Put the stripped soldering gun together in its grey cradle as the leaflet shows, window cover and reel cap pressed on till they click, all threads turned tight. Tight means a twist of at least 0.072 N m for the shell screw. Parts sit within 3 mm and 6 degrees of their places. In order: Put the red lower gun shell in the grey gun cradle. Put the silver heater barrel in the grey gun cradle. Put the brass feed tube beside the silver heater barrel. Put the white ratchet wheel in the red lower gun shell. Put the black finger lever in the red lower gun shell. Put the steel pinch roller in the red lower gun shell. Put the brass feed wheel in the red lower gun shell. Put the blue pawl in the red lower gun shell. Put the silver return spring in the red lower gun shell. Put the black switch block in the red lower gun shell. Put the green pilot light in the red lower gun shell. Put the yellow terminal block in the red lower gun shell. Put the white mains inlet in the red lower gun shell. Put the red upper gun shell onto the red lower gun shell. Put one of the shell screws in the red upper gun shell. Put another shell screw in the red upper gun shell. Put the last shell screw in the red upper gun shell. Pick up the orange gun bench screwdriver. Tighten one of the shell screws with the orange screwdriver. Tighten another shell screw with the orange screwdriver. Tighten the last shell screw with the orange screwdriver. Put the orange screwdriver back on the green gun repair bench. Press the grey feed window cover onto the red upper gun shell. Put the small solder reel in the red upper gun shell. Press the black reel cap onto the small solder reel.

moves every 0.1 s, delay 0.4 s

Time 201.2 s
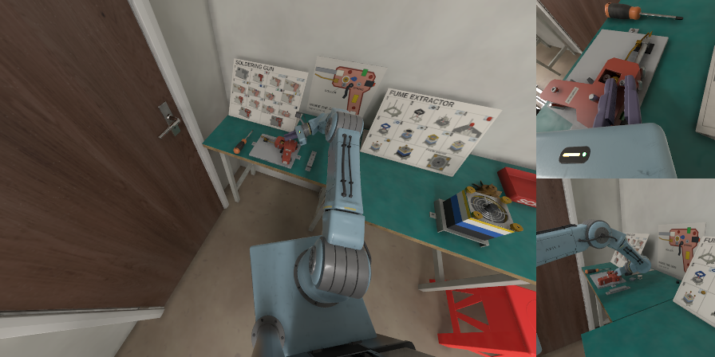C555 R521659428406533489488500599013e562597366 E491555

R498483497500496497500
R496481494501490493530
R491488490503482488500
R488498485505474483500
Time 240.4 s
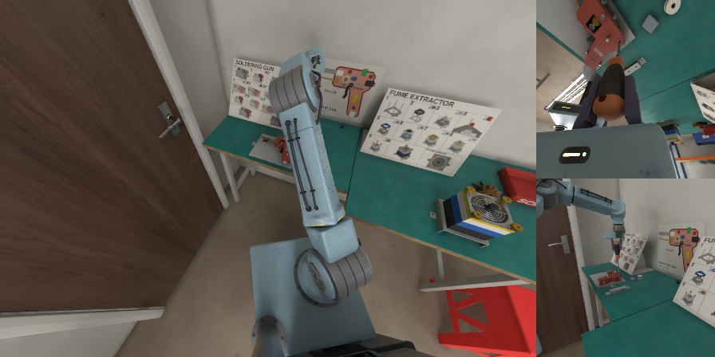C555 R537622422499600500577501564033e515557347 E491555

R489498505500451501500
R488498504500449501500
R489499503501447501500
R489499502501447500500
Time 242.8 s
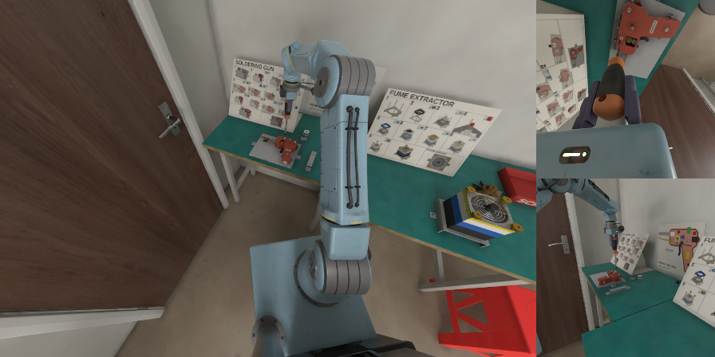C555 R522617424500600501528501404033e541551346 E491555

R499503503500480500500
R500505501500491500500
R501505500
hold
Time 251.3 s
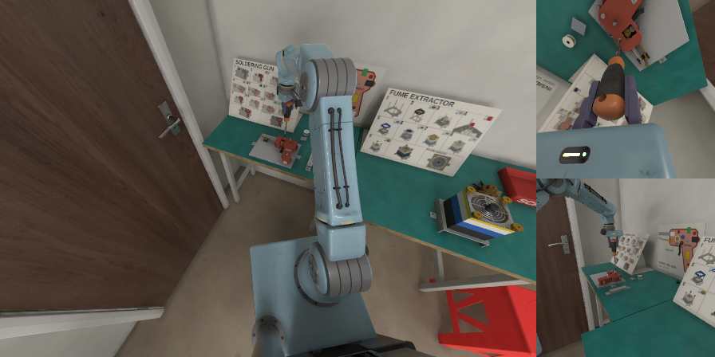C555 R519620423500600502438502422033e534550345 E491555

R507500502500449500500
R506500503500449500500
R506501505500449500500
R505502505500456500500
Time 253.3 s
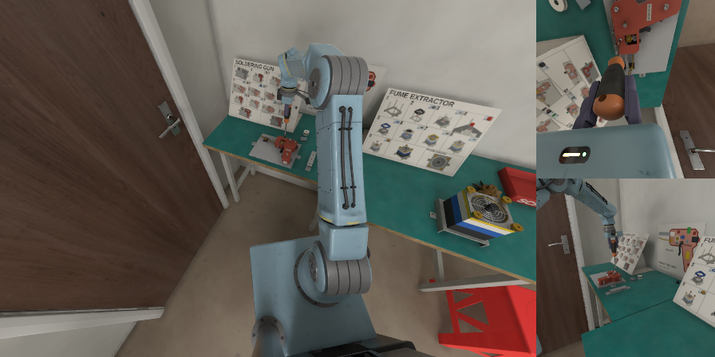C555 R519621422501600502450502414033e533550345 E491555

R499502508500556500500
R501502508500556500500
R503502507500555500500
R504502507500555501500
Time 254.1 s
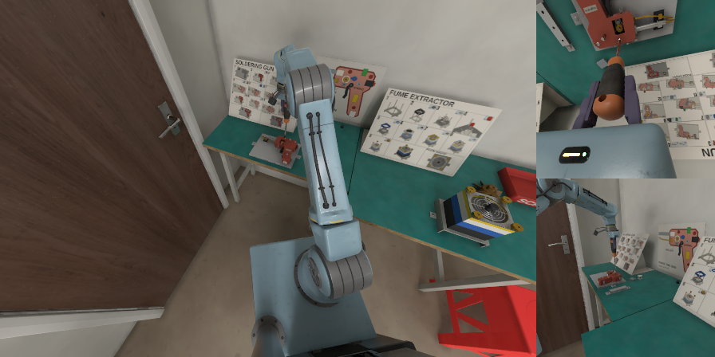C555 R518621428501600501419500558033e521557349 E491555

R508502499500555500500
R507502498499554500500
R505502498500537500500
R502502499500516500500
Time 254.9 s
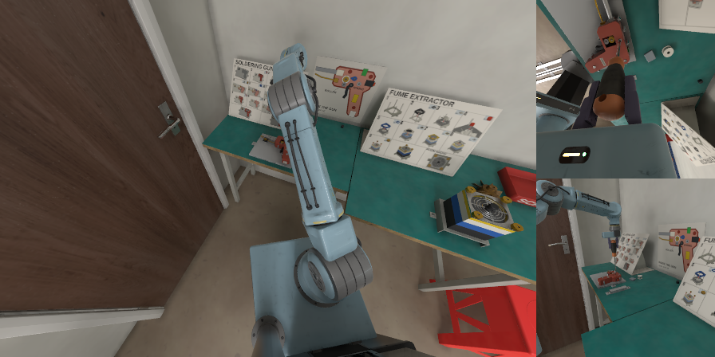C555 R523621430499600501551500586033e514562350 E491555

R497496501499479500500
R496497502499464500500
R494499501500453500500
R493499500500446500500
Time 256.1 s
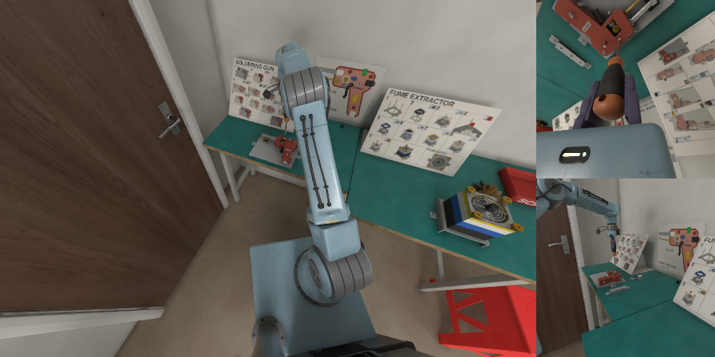C555 R518620428500600501421500561033e522557348 E491555

R503500492500443500500
R504499493500445500500
R505500495500446500500
R506500496500446500500
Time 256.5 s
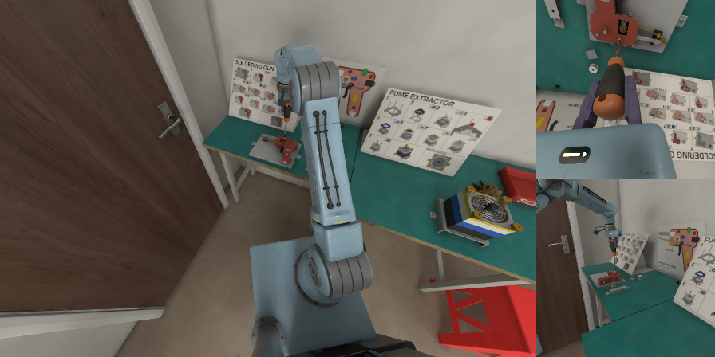C555 R517620425501600501402501480033e528552346 E491555

R507500497500446500500
R507499498500448500500
R507499500500448500500
R508500502500448500500
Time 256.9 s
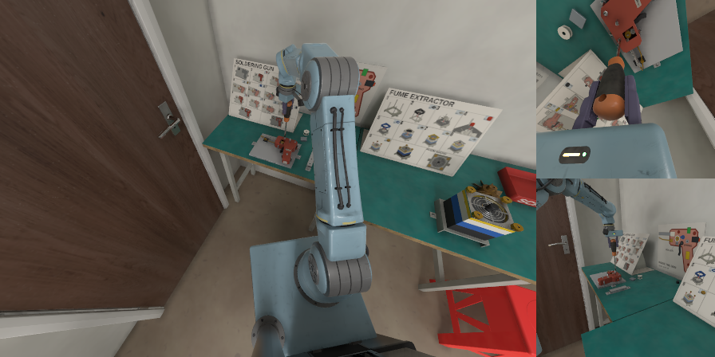C555 R519620423501600502450502413033e535550345 E491555

R507500503500448500500
R506500504500450500500
R505501505500453500500
R503503504500465501500
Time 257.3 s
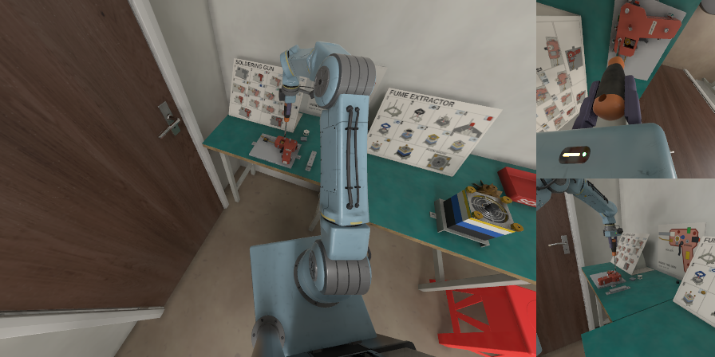C555 R522620422500600502527502404033e542550345 E491555

R501504502500482501500
R500503500500501500500
R498503498500519500500
R496502496500535500500
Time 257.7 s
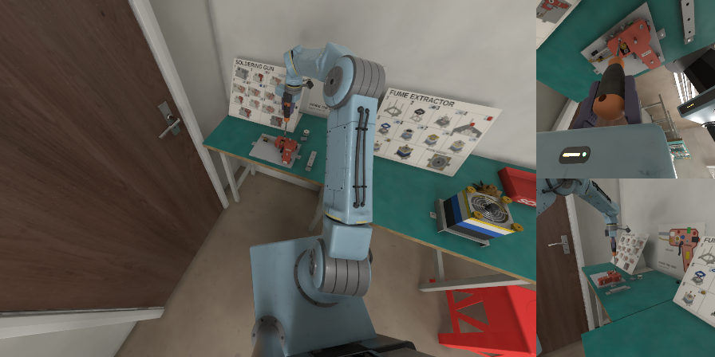C555 R525620424500600502583501445033e547552347 E491555

R495502495500545500500
R494502496500550500500
R493502497500551501500
R492502499500552500500
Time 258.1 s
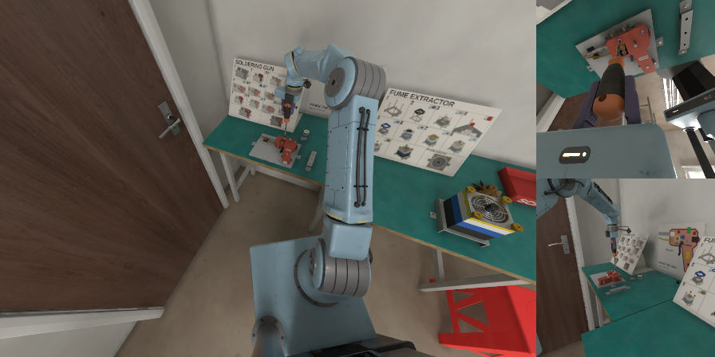C555 R525621424499600502577502436033e545552346 E491555

R492502500500552500500
R492502502500553500500
R493502503500554501500
R493502505500554500500
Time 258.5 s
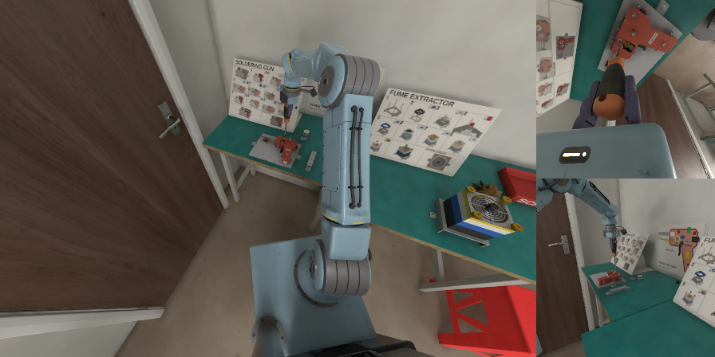C555 R522621422500600502513502401033e539550345 E491555

R494502506500556500500
R495502507500556500500
R497502507500556500500
R499502508500557500500
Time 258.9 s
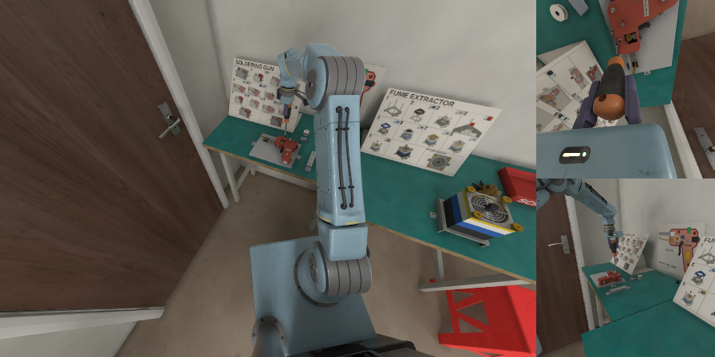C555 R519621423500600502438502421033e532550345 E491555

R501502508500557500500
R502502507500557500500
R503502507500556500500
R505502506500556500500
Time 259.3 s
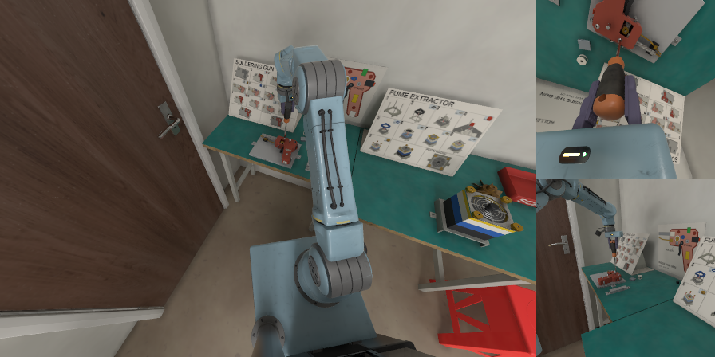C555 R517621426501600501400501492033e525554347 E491555

R506502505500556501500
R507502503500557501500
R507502502499556500500
R507502500499557500500
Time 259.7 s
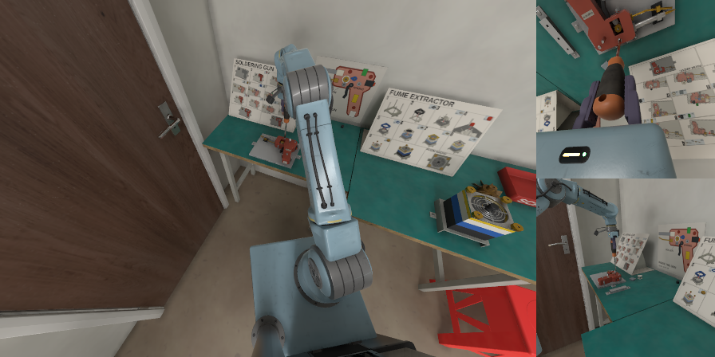C555 R518621429501600501428500569033e520558349 E491555

R507502498500556500500
R505502498500543500500e488504499
R502502499499522500500
hold
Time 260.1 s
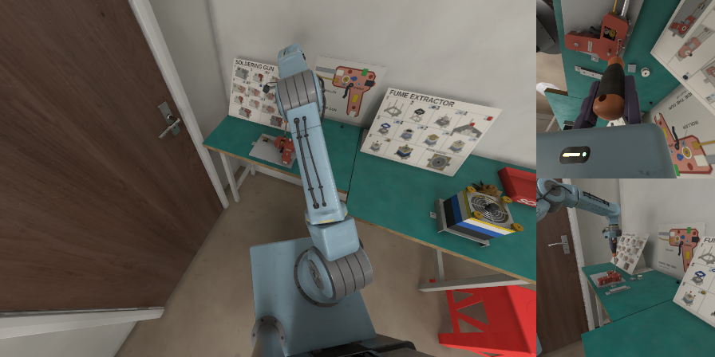C555 R522621430500600500504500600033e517561350 E491555

hold
R500499500500498500500
R499496500500493500500
R497496500500480500500
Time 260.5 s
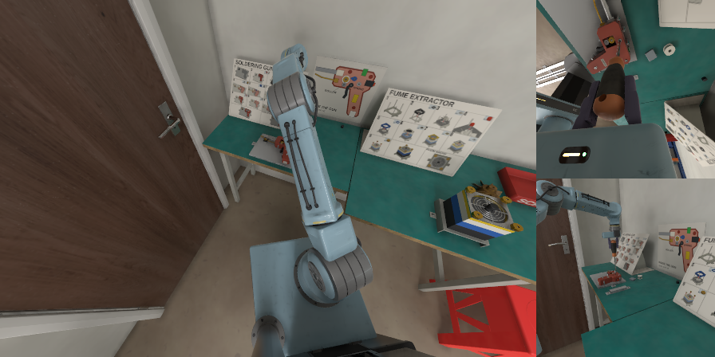C555 R523621430499600500552500586033e514562350 E491555

R495497501500465500500
R494499502500453500500
R493499500500446500500
R492499498499443500500
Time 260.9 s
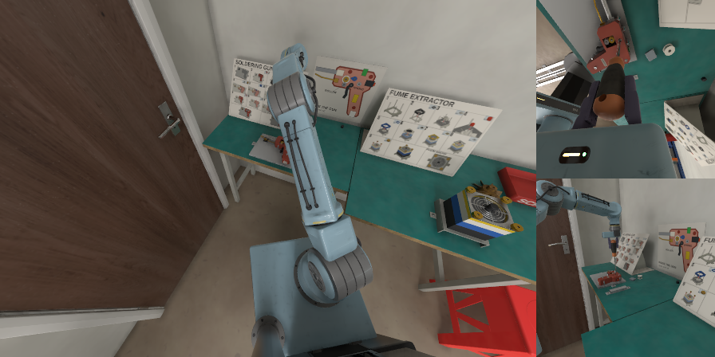C555 R523620430499600500544500590033e515561350 E491555

R493500497499443500500
R494500496500443500500
R495499494500443500500
R496499492500443500500
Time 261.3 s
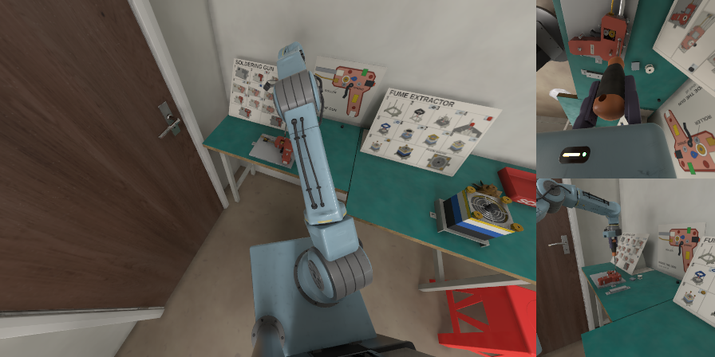C555 R520620430500600500474500596033e519559349 E491555

R498500492500443500500
R499500492500442500500
R500500493500443500500
R503500493500443500500
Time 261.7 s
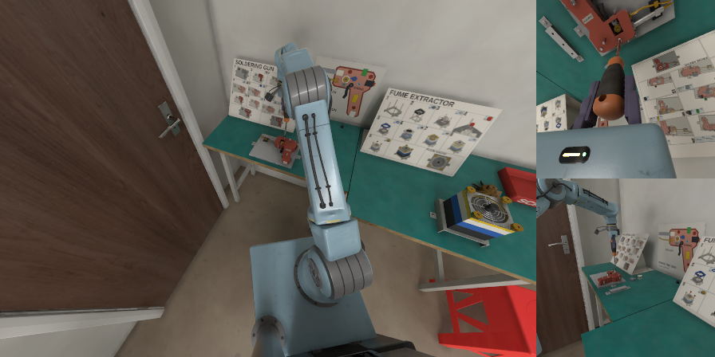C555 R518620428501600500410500543033e523556348 E491555

R505499493501444500500
R505499494501446500500
R506500495500446500500
R507500498500446500500
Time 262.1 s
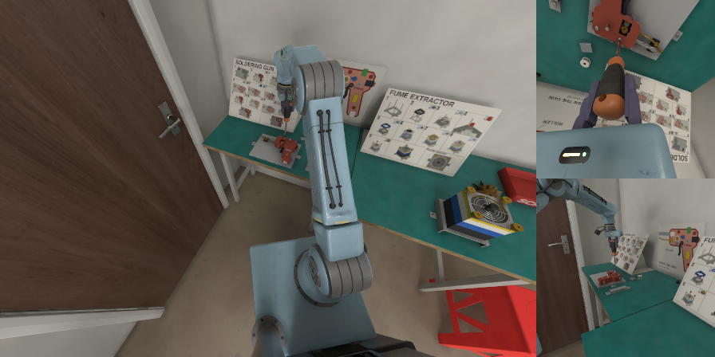C555 R518620424501600501409501459033e529552346 E491555

R508499499500448500500
R508499500500447500500
R507500501500448500500
R507500503500448500500
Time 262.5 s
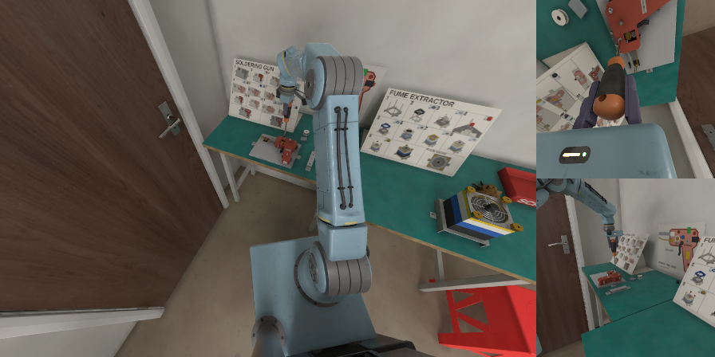C555 R520620422500600502468502405033e536549344 E491555

R506500504500449500500
R505502505500454500500
R503503504500466500500
R502503502500481500500
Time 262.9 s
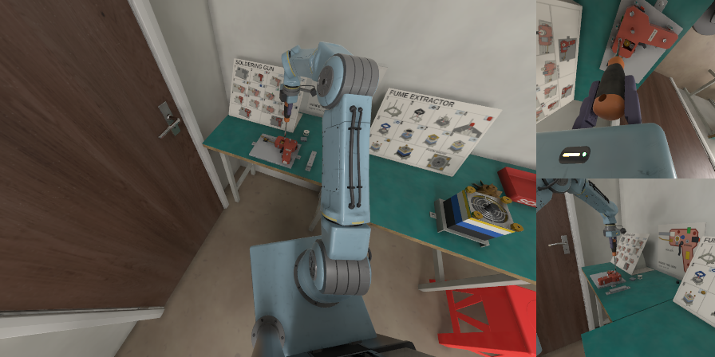C555 R523620422500600502545502411033e543550345 E491555

R500503499500501500500
R498503498500519500500
R496502496500535500500
R495502496500545500500
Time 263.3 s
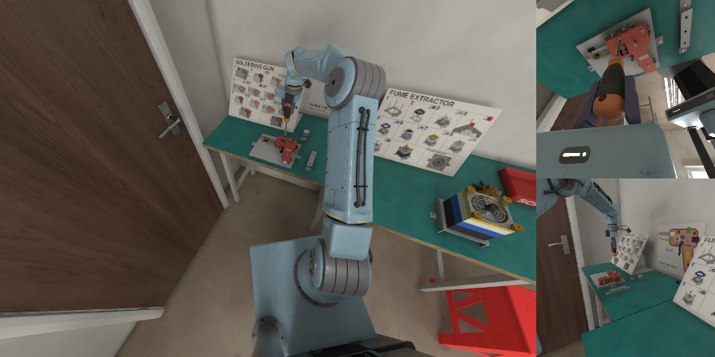C555 R525621424499600502587501451033e547553347 E491555

R494502496500550500500
R493502497500551500500
R492502499500552500500
R492502500500553500500
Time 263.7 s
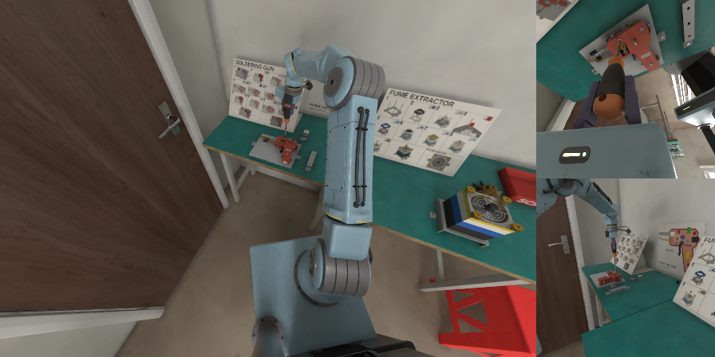C555 R524622423500600502565502424033e544551346 E491555

R492502502500554500500
R492502503500555500500
R493502505500556500500
R494502506500556500500
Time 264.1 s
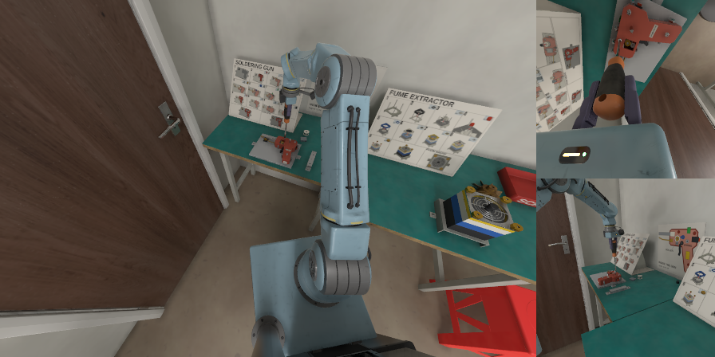C555 R521621422500600502493502400033e537550345 E491555

R496502507500557500500
R497502507500557500500
R499502508500557500500
R500502508500557500500
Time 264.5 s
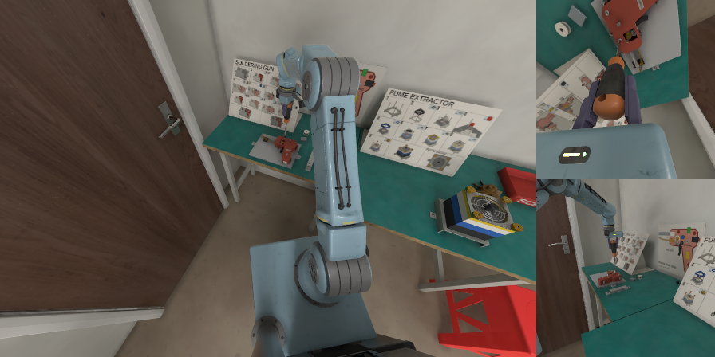C555 R518621424501600502423502437033e529551346 E491555

R502502507500556500500
R504502507500557500500
R505502506500556500500
R506502505500556500500
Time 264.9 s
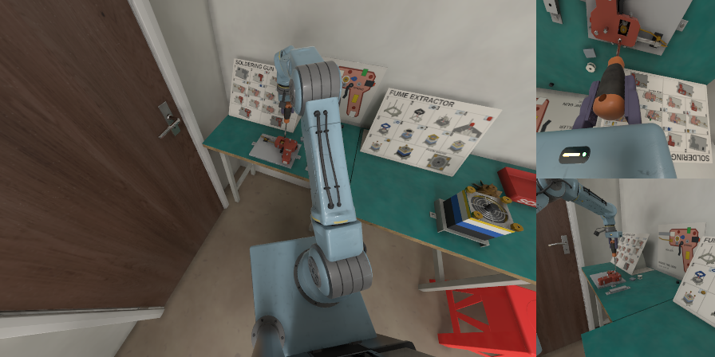C555 R517621427501600501401501516033e523555348 E491555

R507502503500555500500
R507502502500555500500
R507502500500556500500
R507502498500557500500e486506500
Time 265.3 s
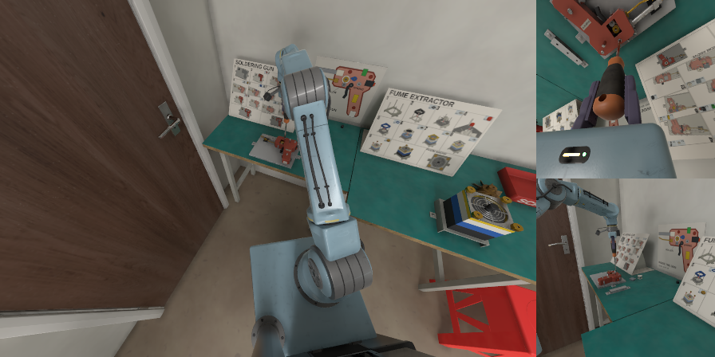C555 R519621429500600501447500585033e519559350 E491555

R505502498500543500500
R502502499499519500500
hold
hold
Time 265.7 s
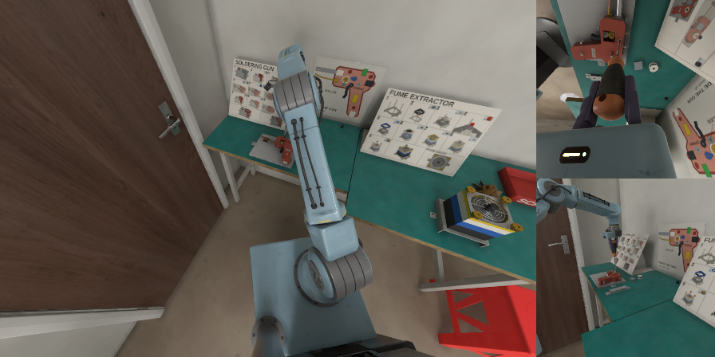C555 R522621430499600501527500596033e515561350 E491555

R499501499
R499499500500498500500
R499496500500494500500
R497496501500480500500
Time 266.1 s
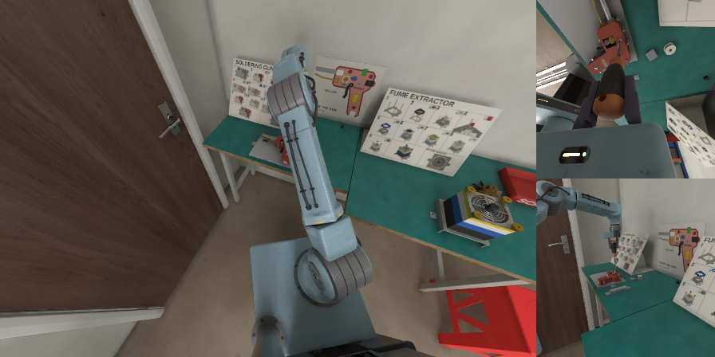C555 R524621430499600500552500586033e514562350 E491555

R495497501500465500500
R493499501499453500500
R493499500500446500500
R493499499500443500500
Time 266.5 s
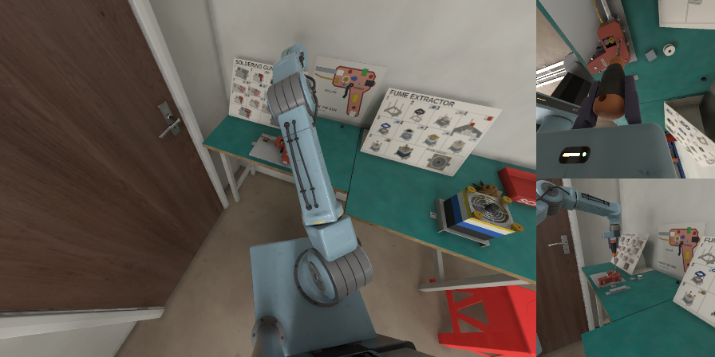C555 R523620430499600500545500589033e515561350 E491555

R493499497500443500500
R493500495500443500500
R494500494500443499500
R496500493500443499500
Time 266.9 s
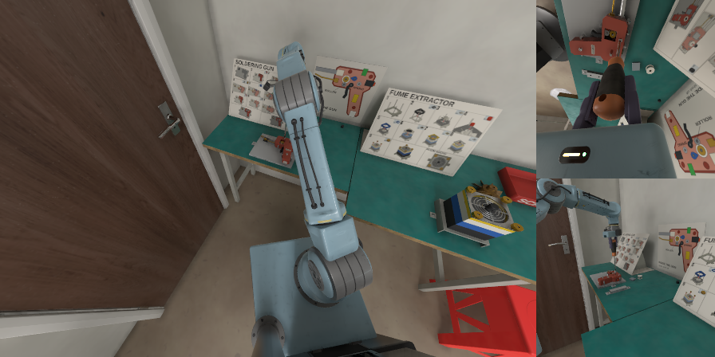C555 R520620430500600500474500597033e519559349 E491555

R498500492500442500500
R500499492500442500500
R501499492500444500500
R503500493500444500500
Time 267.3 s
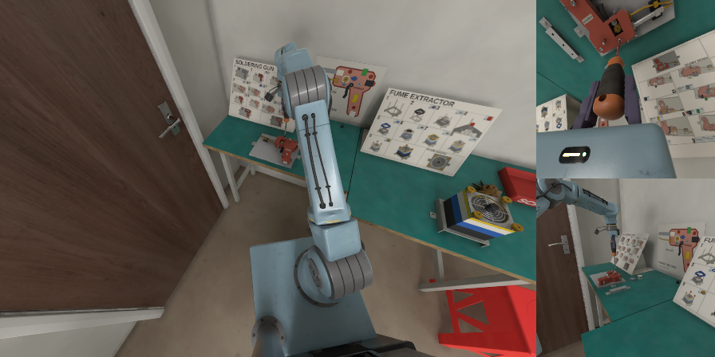C555 R518620428501600501410501543033e523556348 E491555

R505499493500445500500
R505499494500446500500
R506500496500445500500
R507500498500447500500
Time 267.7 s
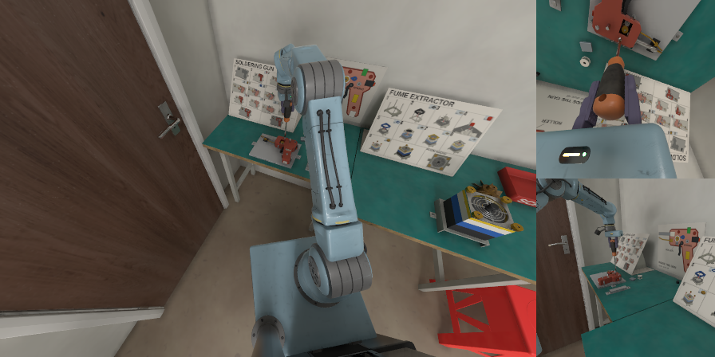C555 R518620424501600502409501459033e529551345 E491555

R507500498500448500500
R507499500500447500500
R508499502500447500500
R507500503500448500500
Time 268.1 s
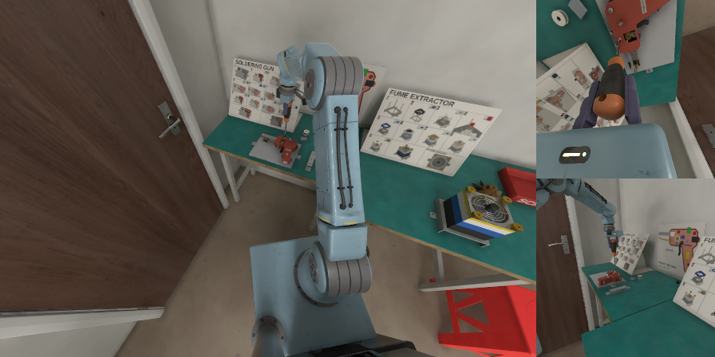C555 R520620422500600502468502405033e536549345 E491555

R506501504500450500500
R505502505500453500500
R503503504500466500500
R502503502500482500500
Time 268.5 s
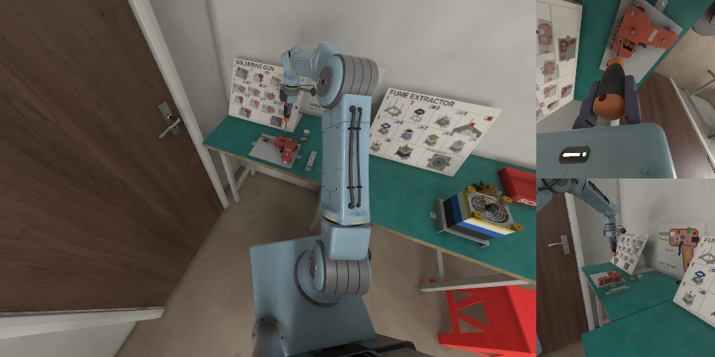C555 R523620422500600502545502411033e543550345 E491555

R500503499500501501500
R499503498500519501500
R496502496500535500500
R494502496500546500500
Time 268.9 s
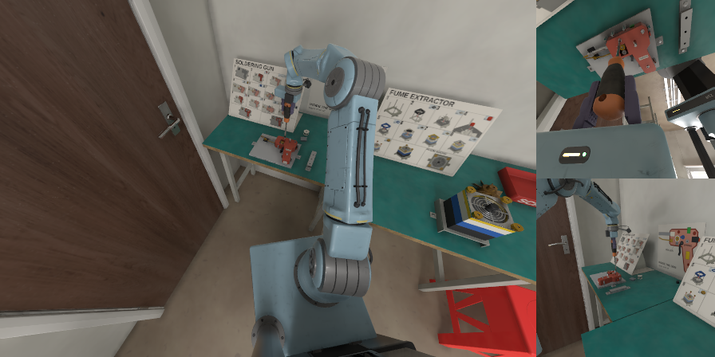C555 R525621424500600502587501451033e547553347 E491555

R493502496500552500500
R493502497500552500500
R492502499500552500500
R492502500500554500500
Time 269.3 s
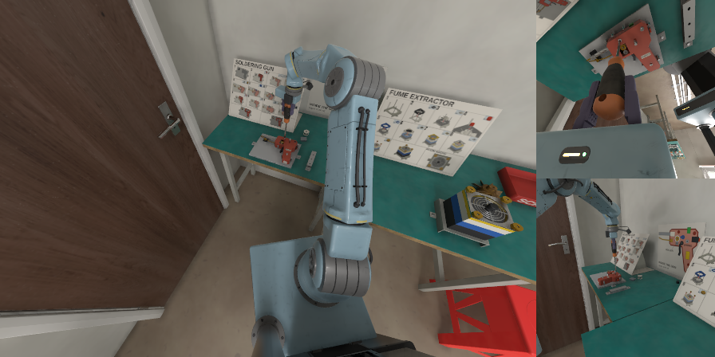C555 R524622423499600502565502424033e544551346 E491555

R492502502500554500500
R492502503500555500500
R493502505500554500500
R494502506500556500500
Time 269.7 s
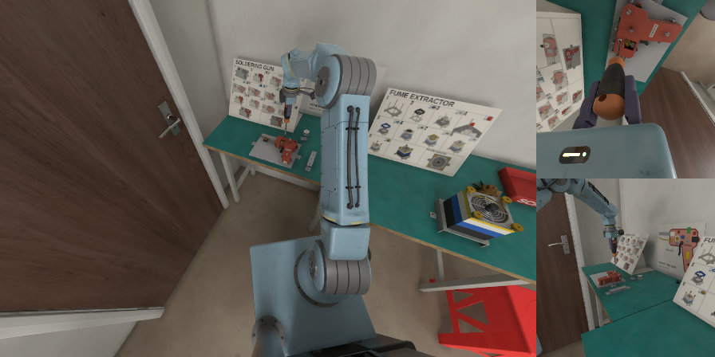C555 R521621422500600502493502400033e537550345 E491555

R496502507500557500500
R497502507500557500500
R499502508500558500500
R501502508500558500500
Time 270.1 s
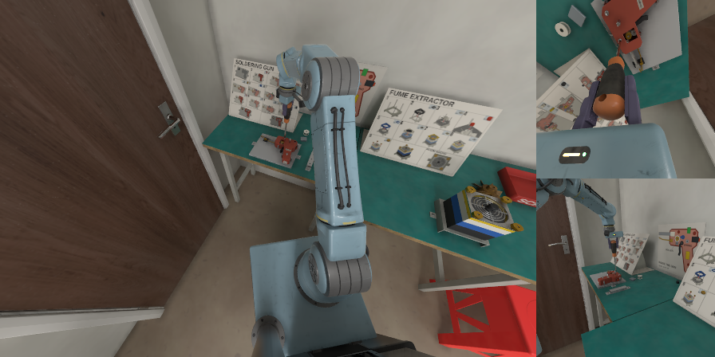C555 R518621424501600502422502437033e529551345 E491555

R503502508500557500500
R504502507500558500500
R505502506500556500500
R506502504500556500500
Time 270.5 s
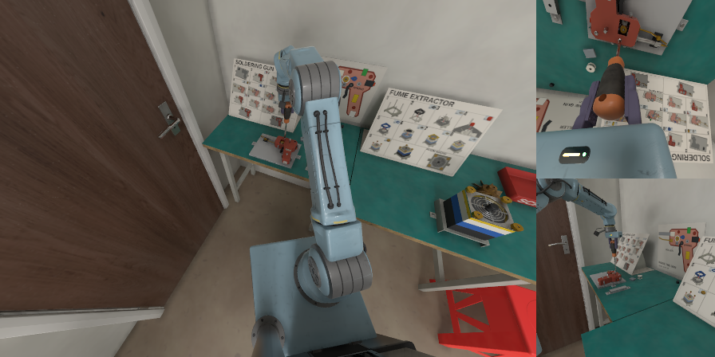C555 R517621427501600501401501517033e523555348 E491555

R507502503499557500500
R507502501499557500500
R506502500500544500500
R503502499500521500500
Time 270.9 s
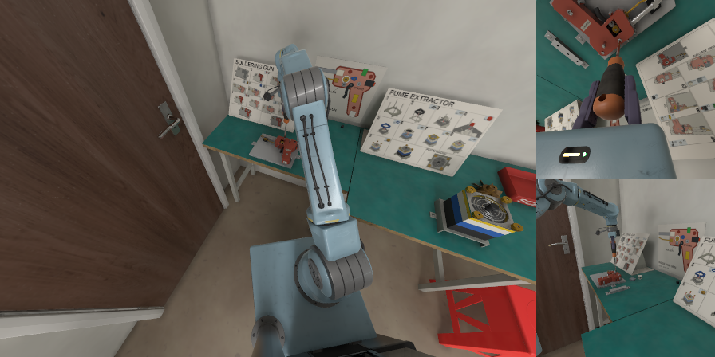C555 R519621430500600501448499585033e519559349 E491555

R501502500
R500502500499501500500
hold
hold
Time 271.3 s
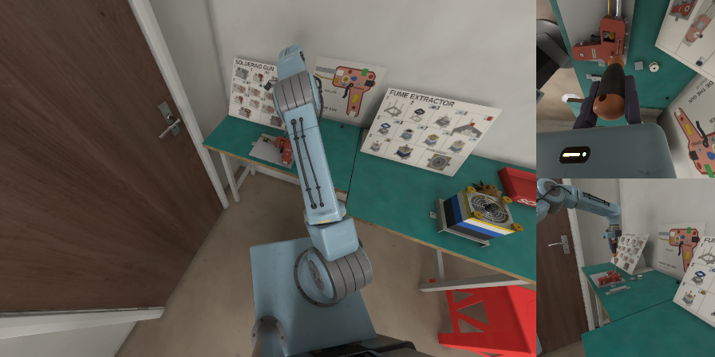C555 R522621430500600501516499599033e516561350 E491555

R501502499500510500500
R502502499500519500500
R503502499499522500500
R503502499499523500500e491504500
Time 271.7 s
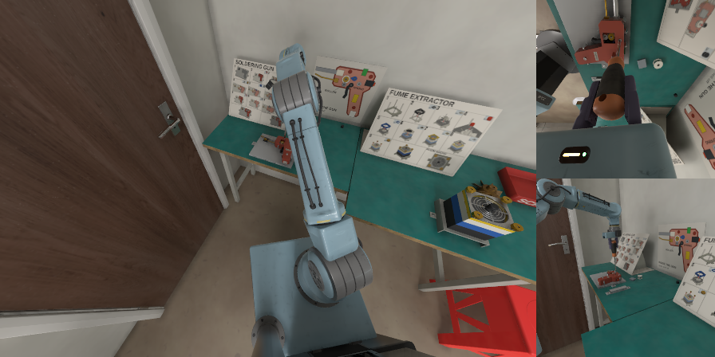C555 R522621430499600500518500598033e517561350 E491555

R503502498500524500500
R502502497500524500500
R502502498500523500500
R502502498499523500500
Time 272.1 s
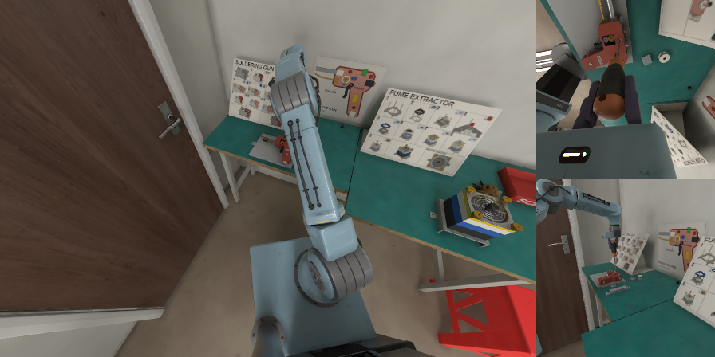C555 R523621430499600500543500590033e514562350 E491555

R501502497499523500500
R501502497500524500500
R501502497500523500500
R501502497499523500500
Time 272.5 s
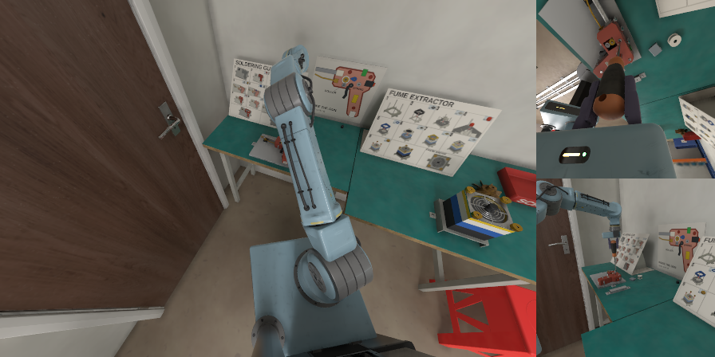C555 R524622429499600501571500570033e512563350 E491555

R501502497499524500500
R500502496500524500500
R500502496500523500500
R500502496500522500500
